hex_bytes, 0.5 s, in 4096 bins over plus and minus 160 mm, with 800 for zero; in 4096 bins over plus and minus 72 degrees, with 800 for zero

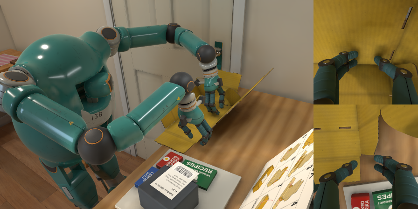R 86 580 739, 20 97 15, 77 -6 -64, 36, tips 0 -27 146, 12 26 146, -12 27 147. L 201 603 951, 19 97 -15, 64 -1 77, 35, tips 0 27 146, 12 -24 144, -12 -26 147. Base. Camera 1503, -5 51 86, 100 9 0

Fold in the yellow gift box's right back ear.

95D52684580380A806B7A80080080080080080080080080080580480F800800800B4C8008008008007DE821800800800800800800
